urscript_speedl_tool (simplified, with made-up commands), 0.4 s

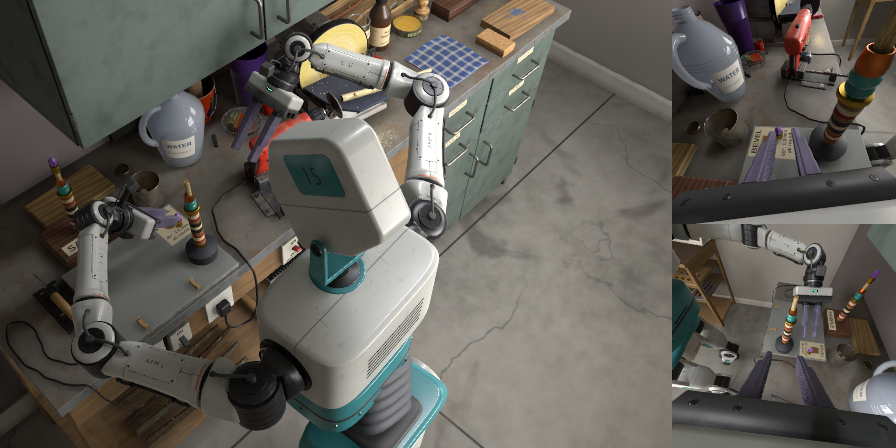R -179 1179 1161, -46 75 -48, -73 0 69, 44. L -371 1342 1096, 39 70 60, 85 -1 -53, 28. Base. Camera 1436, 2 78 63, 100 -2 0

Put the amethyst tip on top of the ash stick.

right: speedl(in_tool([0.000, 0.000, 0.000, 0.00, 0.00, 0.00]), a=5)
right: rq_move(167)
left: speedl(in_tool([0.004, -0.039, 0.084, -0.17, 0.00, 0.18]), a=5)
left: rq_move(199)
set_base([0.000, 0.000, 0.000])
